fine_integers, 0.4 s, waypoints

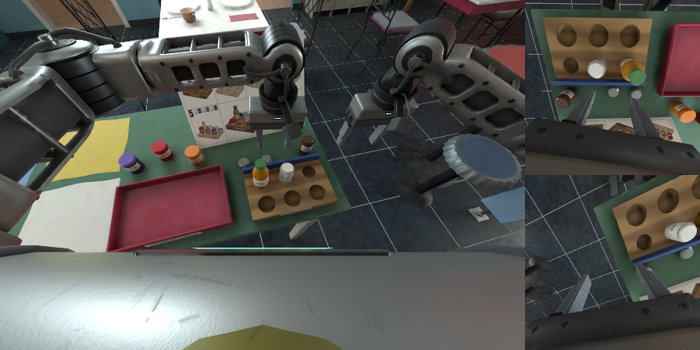R 396 -243 177, 0 0 -100, -7 100 0, 76. L 385 -29 177, 0 0 -100, -2 100 0, 57. Base. Head 0 62. Camera 104 0 531, 47 0 -88, 0 -100 0
39598,-24345,17746,1158,-31378,55,7600,38514,-2886,17679,-272,31405,-55,5711,0,0,0,0,10814

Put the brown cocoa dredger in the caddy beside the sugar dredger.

43648,-19880,17189,1830,-31320,-49,6600,40248,827,17705,2781,31283,-81,5711,-11,3,-1,6,10758
